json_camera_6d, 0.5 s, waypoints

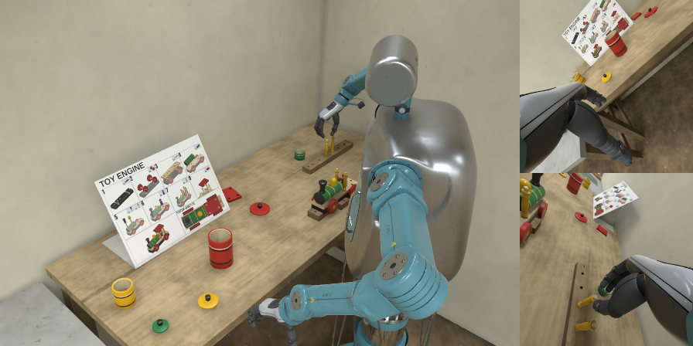R 279 -162 2075, 1 85 53, -96 16 -25, 26, tips 15 26 124, 21 67 125, 5 68 126. L 37 393 1229, 0 85 53, 76 34 -55, 96, tips 15 12 123, 21 -106 124, 4 -106 125. Base. Camera 1092, -1 -85 -53
{"right": {"position": [0.279, -0.162, 2.075], "rotation": [0.295, 0.500, -0.815, -0.956, 0.164, -0.245], "gripper": 0.026, "thumb": [0.015, 0.026, 0.124], "index": [0.021, 0.067, 0.125], "middle": [0.005, 0.068, 0.126]}, "left": {"position": [0.037, 0.393, 1.229], "rotation": [0.648, -0.407, 0.644, 0.762, 0.342, -0.550], "gripper": 0.096, "thumb": [0.015, 0.012, 0.123], "index": [0.021, -0.106, 0.124], "middle": [0.004, -0.106, 0.125]}, "base": [0.000, 0.000, 0.000]}

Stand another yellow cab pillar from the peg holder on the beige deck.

{"right": {"position": [0.276, -0.131, 2.094], "rotation": [0.283, 0.505, -0.816, -0.959, 0.156, -0.236], "gripper": 0.026, "thumb": [0.015, 0.026, 0.124], "index": [0.021, 0.067, 0.125], "middle": [0.005, 0.068, 0.125]}, "left": {"position": [0.037, 0.393, 1.229], "rotation": [0.648, -0.407, 0.644, 0.762, 0.342, -0.550], "gripper": 0.096, "thumb": [0.015, 0.012, 0.123], "index": [0.021, -0.106, 0.124], "middle": [0.004, -0.106, 0.125]}, "base": [0.000, 0.000, 0.000]}
